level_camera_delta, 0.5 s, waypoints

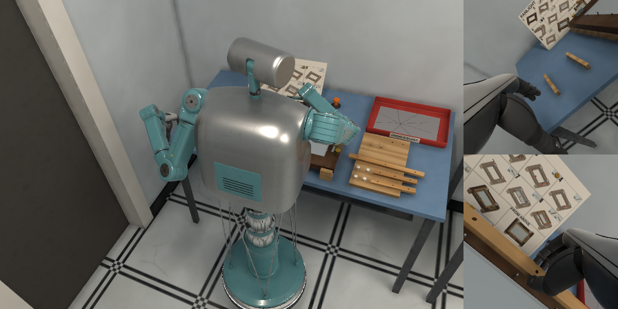R 273 1253 1483, 0 100 -1, 42 0 91, 19, tips 15 29 124, 22 62 125, 4 63 125. L -392 1205 1344, 0 100 0, -41 0 -91, 96, tips 15 12 123, 21 -106 124, 4 -106 125. Base. Camera 1401, -7 72 69, 100 9 0

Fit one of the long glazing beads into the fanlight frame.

R490536507501500500486t503517496i499489496m500494498 L500500500 B500500500
